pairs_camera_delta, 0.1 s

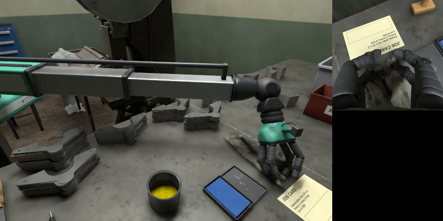R 333 182 524, 13 98 -11, -98 11 -17, 23, tips 18 -20 146, 18 19 146, -18 20 146, -18 -20 146. Camera 1220, -1 -86 -52

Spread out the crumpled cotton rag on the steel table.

position x=+0 y=+0 z=+0 grip=+7 thumb thumb_x=+0 thumb_y=-3 thumb_z=+0 index index_x=+0 index_y=+4 index_z=+0 middle middle_x=+0 middle_y=+3 middle_z=+0 ring ring_x=+0 ring_y=-3 ring_z=+0
